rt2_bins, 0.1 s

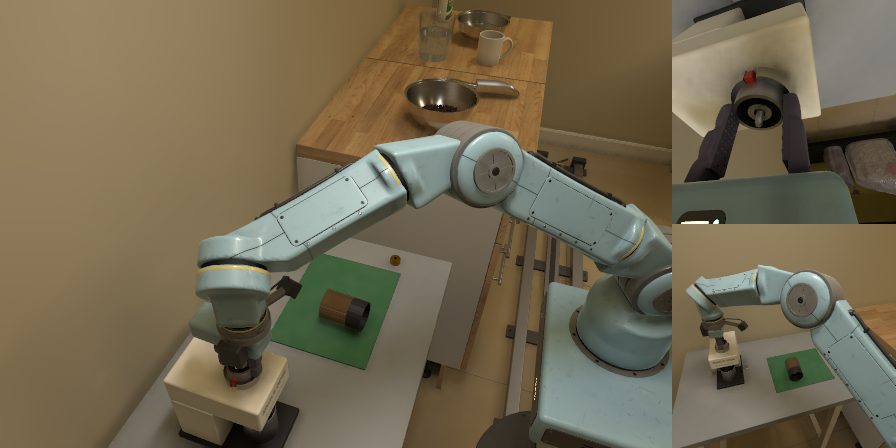R 597 368 191, -1 0 -100, -100 4 1, 40. Base. Camera 340 717 813, 27 -71 -65, -94 -35 0

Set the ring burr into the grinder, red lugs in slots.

0 128 128 127 128 128 128 146 128 128 128
